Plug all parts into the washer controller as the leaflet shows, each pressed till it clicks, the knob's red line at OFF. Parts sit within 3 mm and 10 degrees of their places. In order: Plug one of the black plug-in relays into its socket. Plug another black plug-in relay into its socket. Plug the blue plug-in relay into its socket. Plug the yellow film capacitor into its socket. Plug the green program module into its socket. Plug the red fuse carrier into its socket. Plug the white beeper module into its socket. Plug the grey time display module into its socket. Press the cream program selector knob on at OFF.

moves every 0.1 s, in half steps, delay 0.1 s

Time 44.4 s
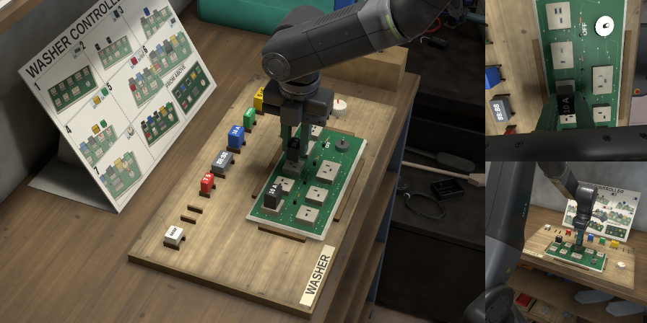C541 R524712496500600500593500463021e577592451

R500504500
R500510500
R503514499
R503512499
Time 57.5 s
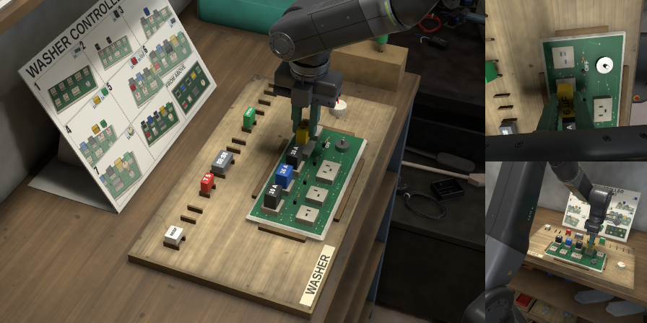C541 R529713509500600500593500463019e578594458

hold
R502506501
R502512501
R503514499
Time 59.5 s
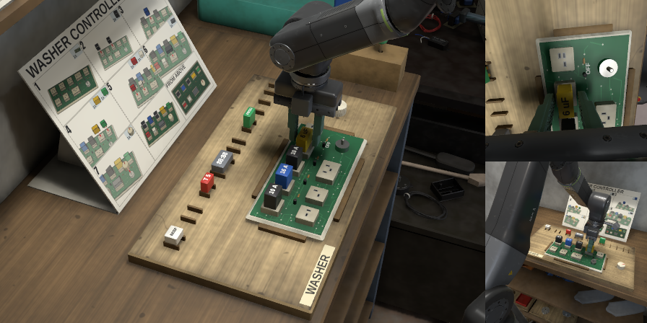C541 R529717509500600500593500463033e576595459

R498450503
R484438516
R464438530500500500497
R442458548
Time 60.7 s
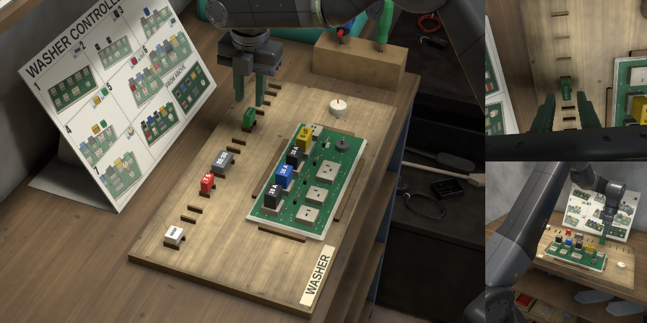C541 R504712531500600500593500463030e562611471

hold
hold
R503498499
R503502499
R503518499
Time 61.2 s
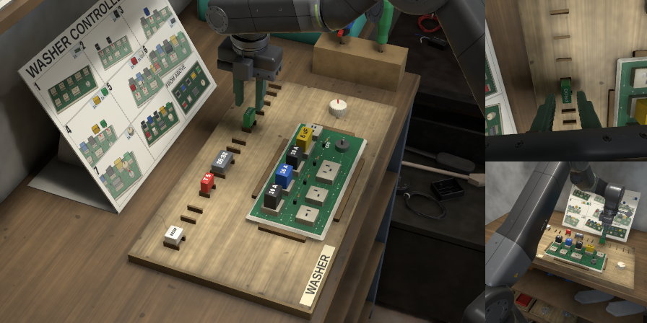C541 R504714530500600500593500463030e561612471

R501536498
R501536498
R501522498
R503510499
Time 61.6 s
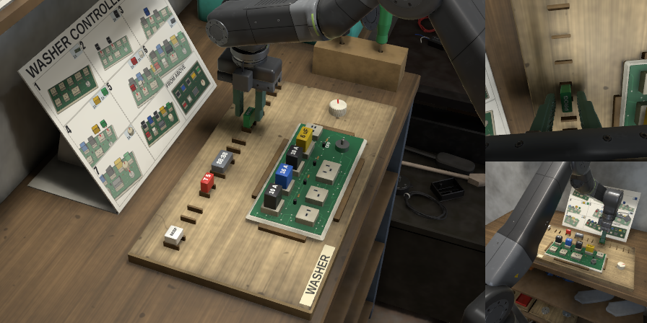C541 R504720530500600500593500463030e560615472

hold
hold
R503498499500500500470
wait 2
R501498498
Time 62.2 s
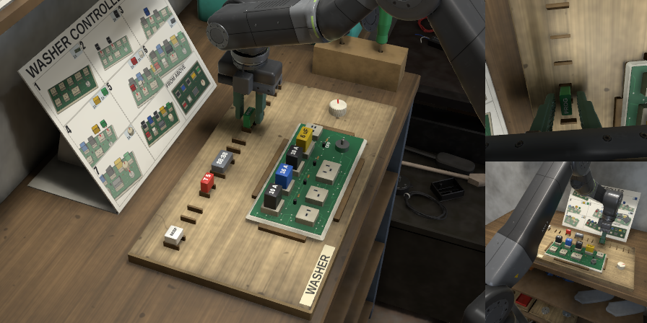C541 R504721530500600500593500463030e559615472

hold
hold
R503494499
R503470499
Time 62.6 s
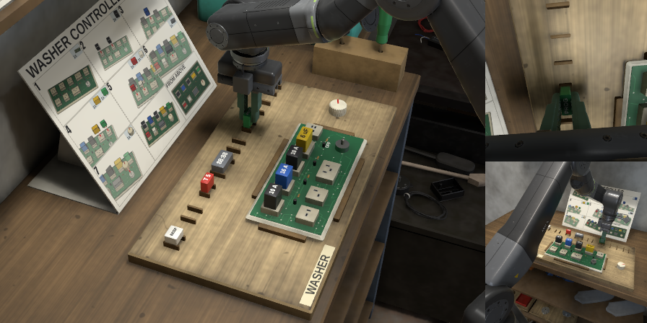C541 R504721530500600500593500463013e559615472

R508446498
R534438490
R565444480
R589462473
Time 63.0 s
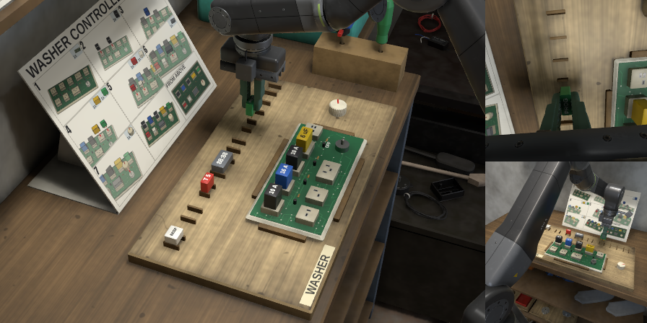C541 R507712529500600500593500463013e563609470

R600486470
R594504474
R581512475
R554520483
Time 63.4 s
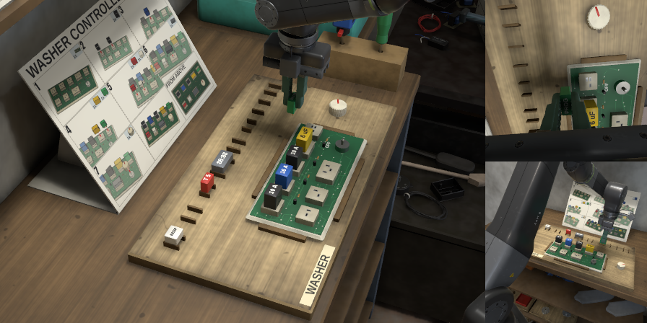C541 R528709523499600500593501463013e578596464

R528524491
R509518496
hold
hold
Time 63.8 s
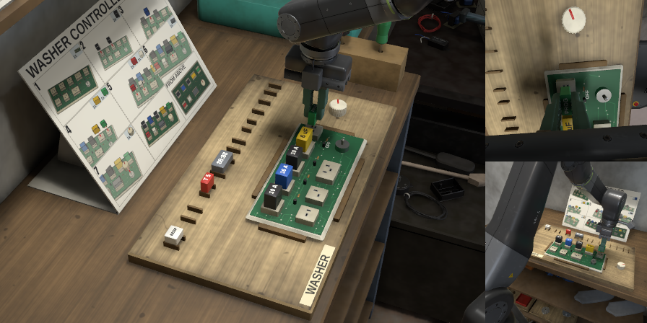C541 R534713521500600500593500463013e579596464

hold
R503504499
R503510499
R501514498
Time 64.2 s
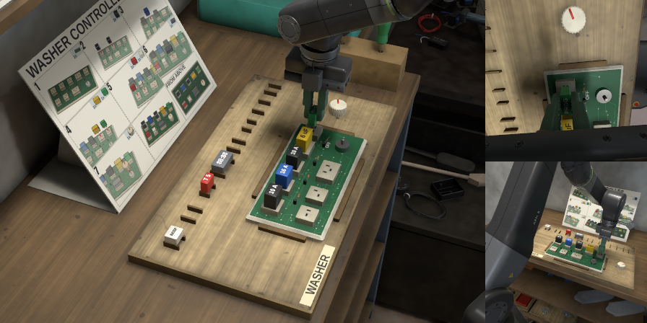C541 R534713521500600500593500463013e579596464

R501514498
R501512498
R502514501
R501520498
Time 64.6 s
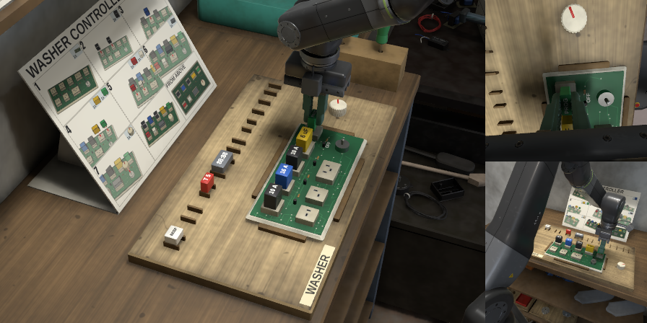C541 R534716521500600500593500463013e578597465

R501524498
R501522498
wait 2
R501506498
R501500498500500500514
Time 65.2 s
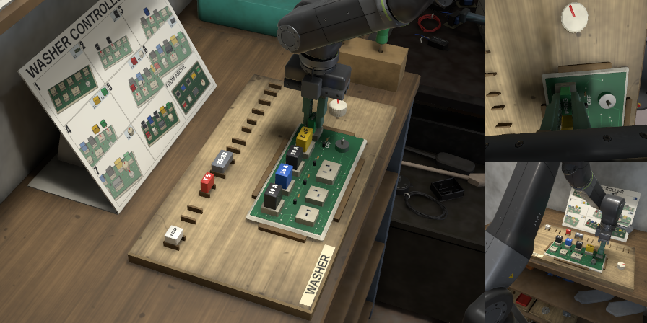C541 R534717521500600500593500463013e577598466

R501498498
hold
hold
hold
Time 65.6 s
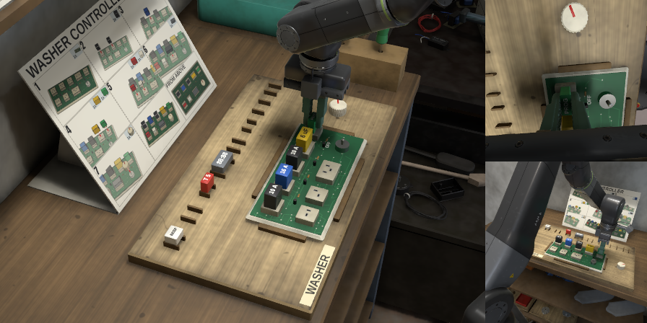C541 R534717521500600500593500463013e577598466

hold
R503494499
R499476497
R492456493
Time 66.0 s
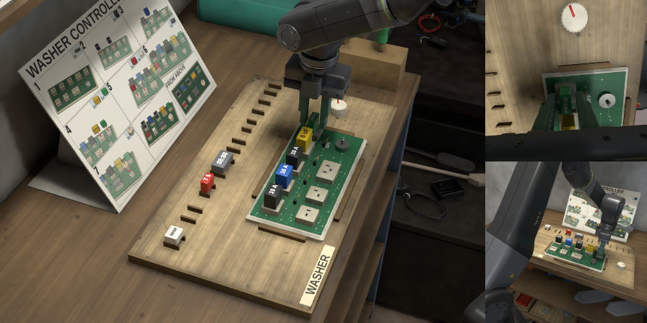C541 R534716521500600500593500463027e577598466

R470450476
R447458456498500499503
R431474444
R424490440500500500500
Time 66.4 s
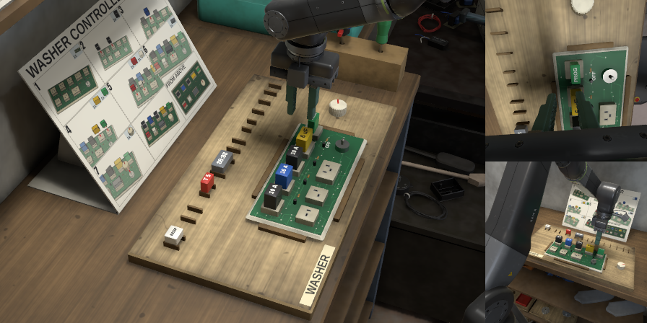C541 R523707513500600500593500463027e576595459

R422498439
R424500440
R424500440
R422498439
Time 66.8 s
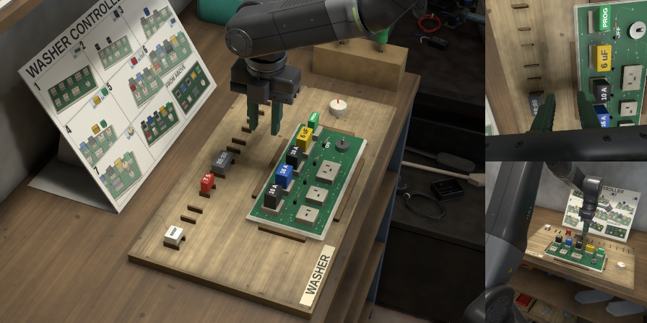C541 R508707502501600500593500463030e570597454

R424498440
R426502441
R435514449
R448524458
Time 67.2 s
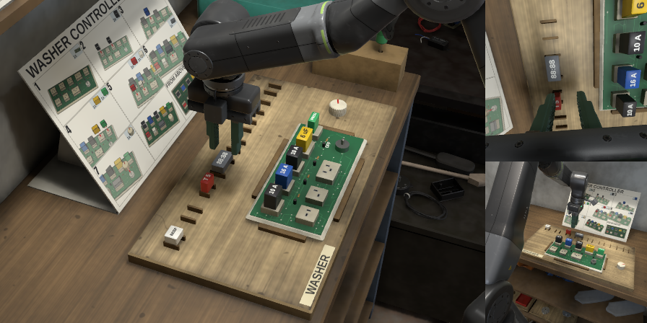C541 R490708488501600500593500463030e559603447

R470528476
R491526492
R500516500
hold
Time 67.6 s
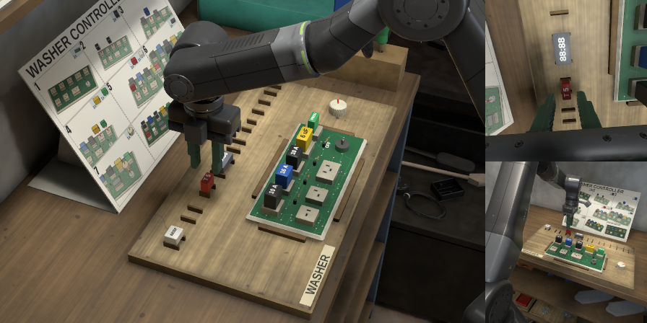C541 R485713485501600500593500463030e555607447

hold
hold
R503522499
R503542499
R503542499
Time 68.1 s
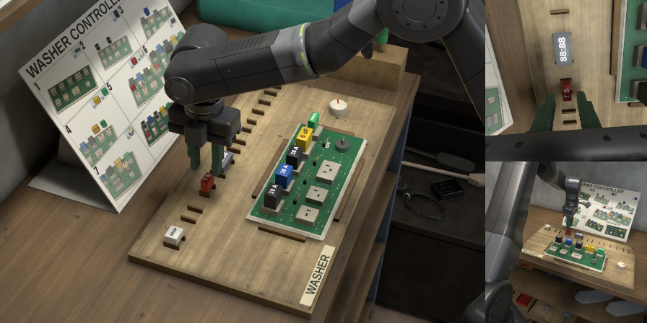C541 R485717484500600500593500463030e553609447

R503526499
R503512499
hold
hold
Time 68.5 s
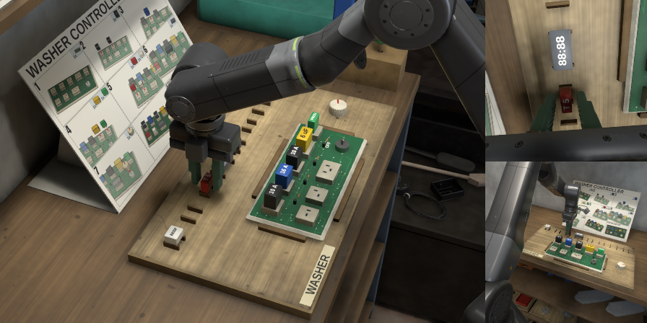C541 R485722484500600500593500463030e552610448

R503498499500500500470
hold
hold
hold
hold
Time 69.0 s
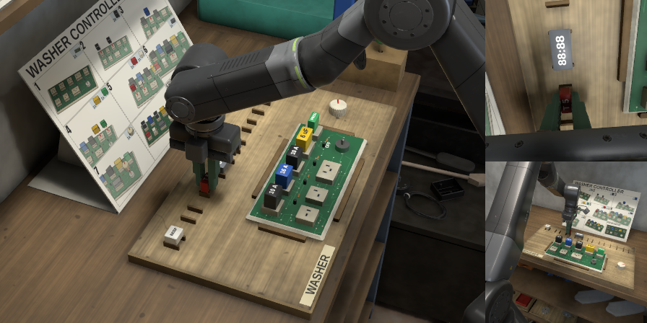C541 R485722484500600500593500463013e552610448

hold
R503484499
R503458499
R512436495
R529424489
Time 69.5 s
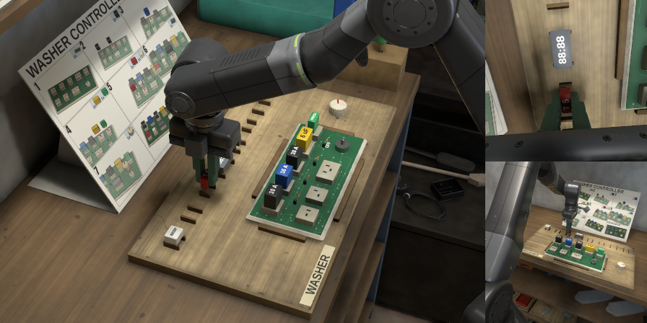C541 R485718484500600500593500463013e553609447

R554434478
R578462464
R593486459
R596496458
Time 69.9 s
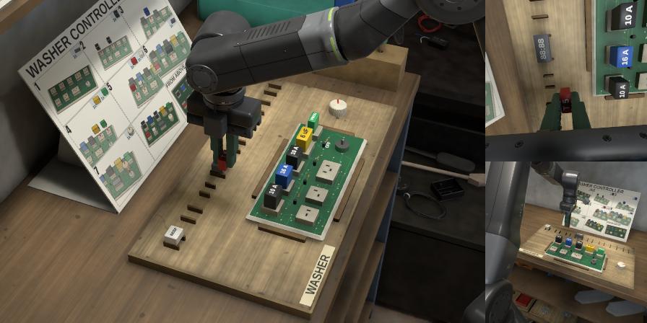C541 R496706479500600500593500463013e565598443

R597498457
R597500457
R589508462
R576522465
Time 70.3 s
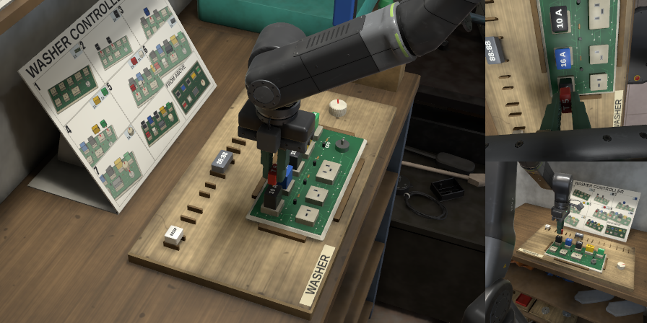C541 R519706469500600500593500463013e583586436

R553532476
R528534488
R508526498
R502512501
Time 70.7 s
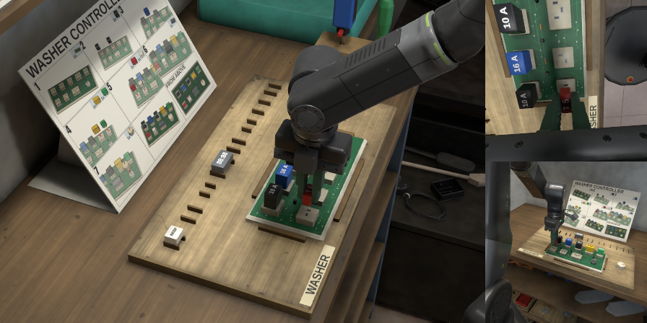C541 R528712465500600500593500463013e584586435

hold
hold
hold
R501506498
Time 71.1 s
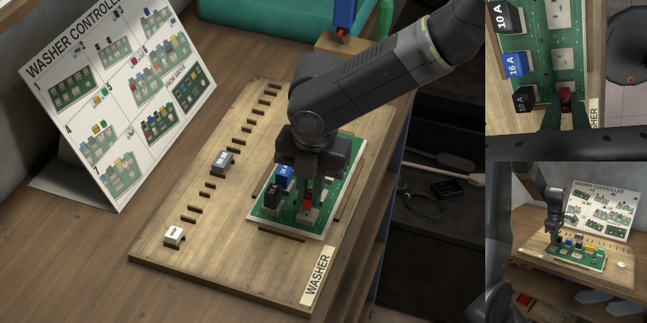C541 R528714465500600500593500463013e583586436

R499512497
R501514498
R503512499
R502512501
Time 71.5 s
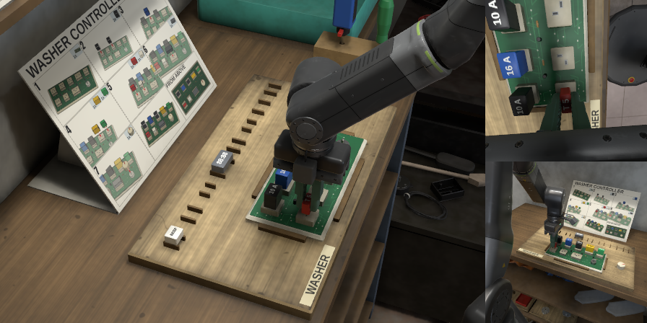C541 R528716465500600500593500463013e581587436

R502516501
R502520501
R503522499
R503518499
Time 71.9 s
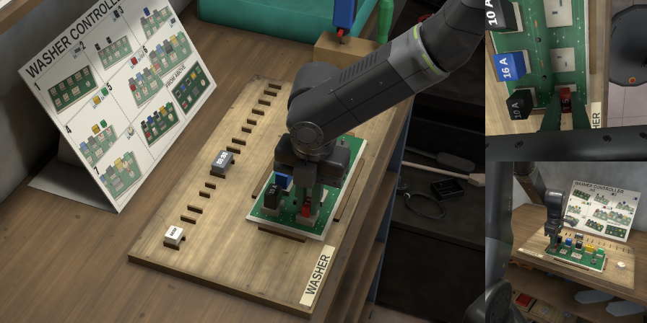C541 R528718465500600500593500463013e579588436

hold
R503514499500500500500
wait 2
R502506501
R502500501500500500514
hold
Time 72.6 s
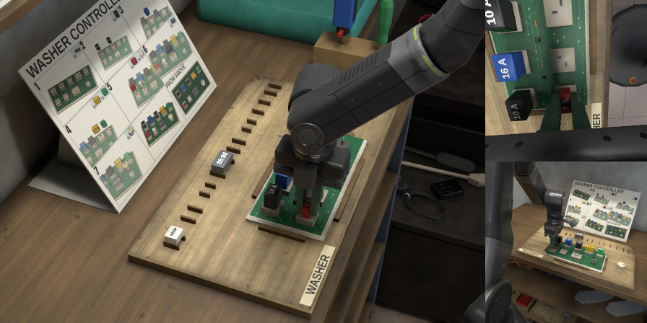C541 R528718465500600500593500463013e579588436

R503498499
hold
R500494500
R497472501
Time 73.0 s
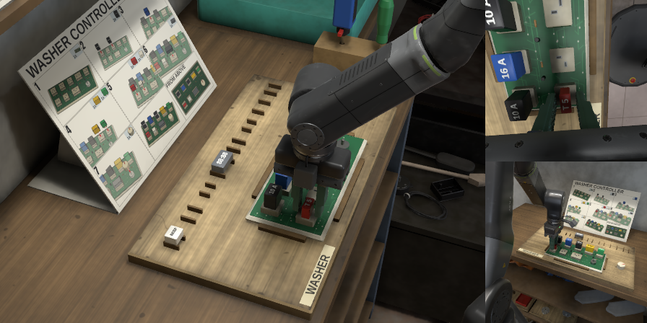C541 R528718465500600500593500463027e580588436

R492448498
R461444491
R426454485500500500511
R405476480
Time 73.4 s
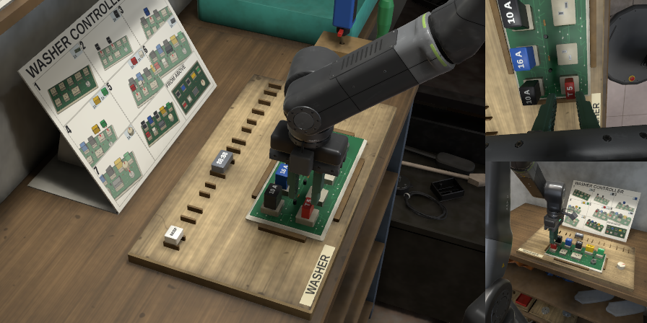C541 R524710464499600500593501463027e583586435

R399492479
R396500479
R395500478
R396500479
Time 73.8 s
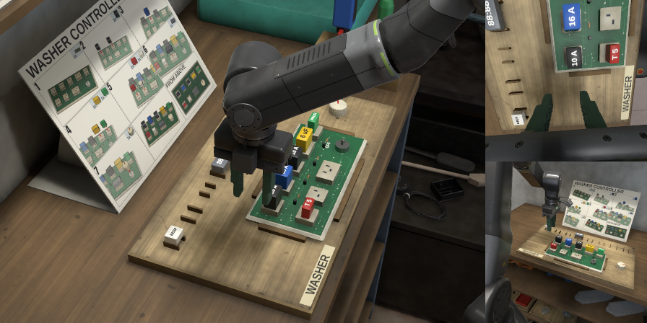C541 R502707460500600500593500463038e571592433

R398502480
R409510482
R424520484
R455528490
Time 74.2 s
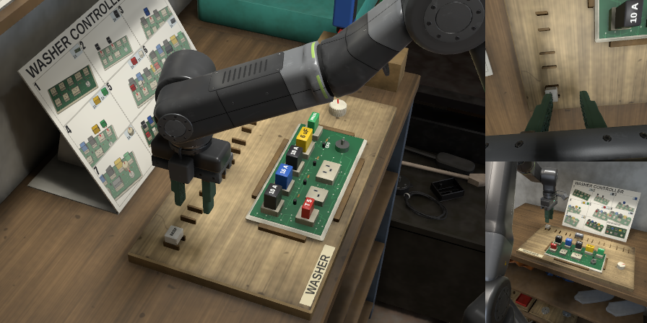C541 R477708455500600500593500463038e554606431

R481530496
R498518499
R503506499
hold
